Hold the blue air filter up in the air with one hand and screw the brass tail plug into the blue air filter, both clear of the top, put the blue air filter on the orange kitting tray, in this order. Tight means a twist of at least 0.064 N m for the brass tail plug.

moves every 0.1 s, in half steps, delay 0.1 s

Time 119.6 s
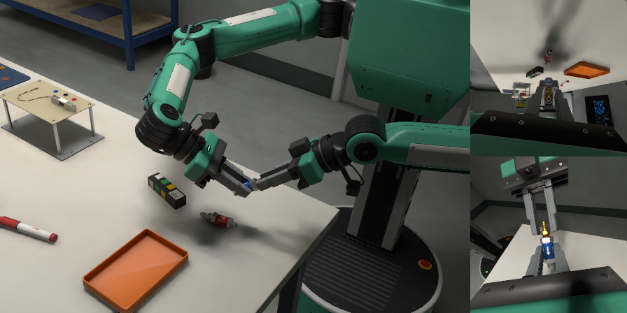C535 R515652439583554484481500402020e481617541 L520646439421560516471487405024e655606418

L502496502582438484500
L502498502582438484500
L502498502581438484500
L502498502581438486500e498502500
L502498502583438486500
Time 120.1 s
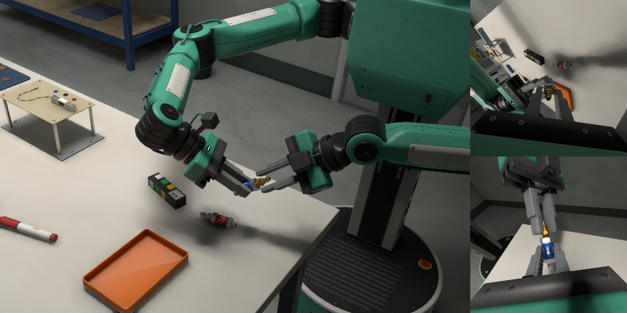C535 R515652439583554484481500402020e481617541 L520646439421560516536565433024e655606418

L502498502584438484500
L502498502582438484500
L502498502583438486500e498500500
L502498502583438486500
L504498501582438484500
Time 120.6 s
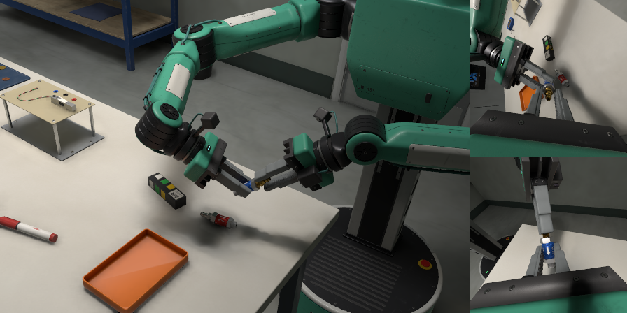C535 R515652439583554484481500402020e481617541 L519646439421559516561575525024e655606418

L504498501577444485500
L502498502547464492500
hold
L503498503502498500500
hold
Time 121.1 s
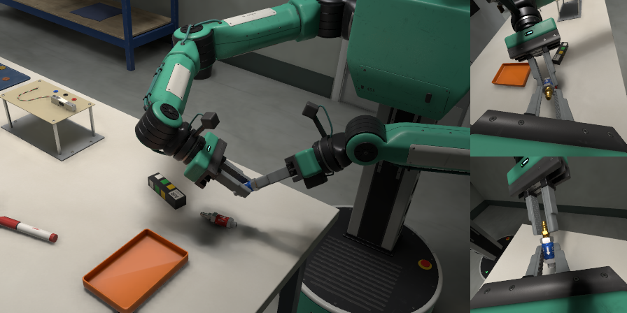C535 R515652439583554484481500402020e481617541 L520646439421559515546540579024e655606418

hold
L502496502500500500476
hold
L502498502
hold
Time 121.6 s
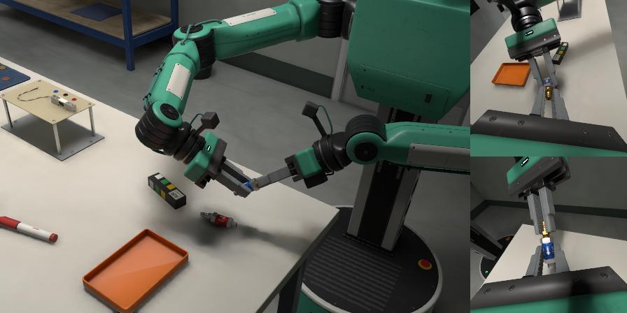C535 R515652439583554484481500402020e481617541 L520646439421559515546540579013e655606418

L502498502494506501500
L502498502463528508500
L502498502431552513500
L502498502418562516500e498498500
L502498502416564516500
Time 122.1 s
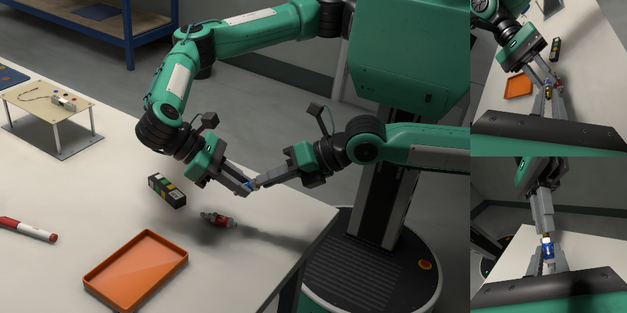C535 R515652439583554484480500402020e481617541 L520646439421559516559566546013e655607418

L503498503414564517500
L502498502414562517500
L502498502414564517500
L502498502414564517500
L502498502414564517500
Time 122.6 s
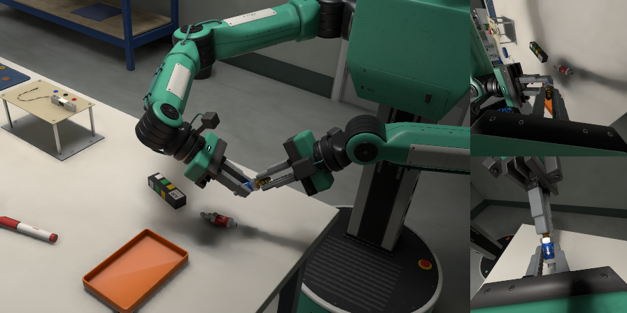C535 R515652439583554484481500402020e481617541 L520646439421559516545573448013e655606418

L502498502414566517500e498498500
L502498502414564517500
L502498502414564517500
L502498502414564517500
L502498502414564517500
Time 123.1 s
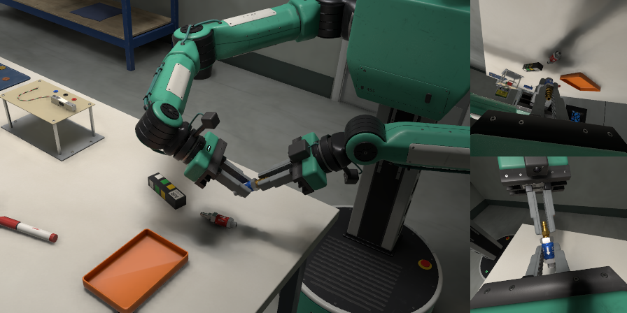C535 R515652439583554484481500402020e481617541 L519646439421559516485507401013e655605418

L502498502414564517500
L502498502414564517500
L502498502414564517500e498498500
L502498502414564517500
L502498502413564515500
